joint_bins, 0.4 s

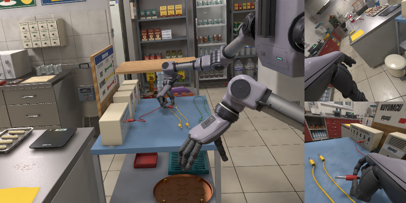R joints 14 56 57 95 -82 -48, 394 -580 46, -24 37 -90, 90 43 -6, 3, tips 15 33 108, 22 56 110, 5 44 64, -12 41 57, -27 39 52. L joints 3 52 129 -139 84 -150, 412 289 186, 0 0 -100, -100 0 0, 96, tips 15 12 123, 26 -105 124, 5 -106 125, -16 -106 122, -40 -102 103. Torso joints 527. Base. Camera 585 1001 596, -6 -95 -30, -99 9 -9

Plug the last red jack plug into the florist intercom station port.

126 131 133 131 139 146 0 129 132 126 128 125 126 128 128 128 128 128 128 128 128 128 128 128 128 128 128 128 255 128 128 128 128 128 128 128 128 128 128 128 128 128 128 128 128 128 128 128
